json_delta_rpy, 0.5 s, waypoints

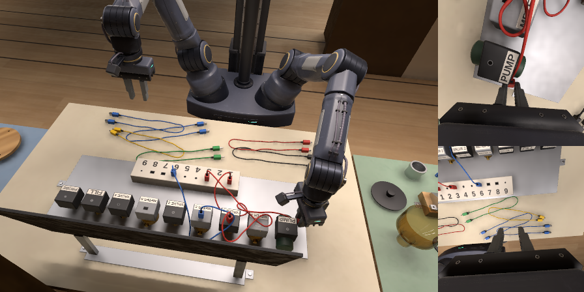R 412 -299 253, 0 0 -100, 0 -100 0, 31. L 633 222 45, 0 1 -100, -97 -24 0, 14. Base. Camera 1043 18 797, -65 -7 -75, -14 99 3

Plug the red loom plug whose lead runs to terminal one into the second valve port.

{"right": {"position": {"x": -0.3, "y": -0.2, "z": 0.0}}, "left": {"position": {"x": 7.7, "y": -37.7, "z": 105.0}, "rotation": {"roll": -13.0, "pitch": -3.6, "yaw": 11.9}, "grip": 0.00}, "base": {"forward": 0.0, "left": 0.2, "turn_left": 0.0}}
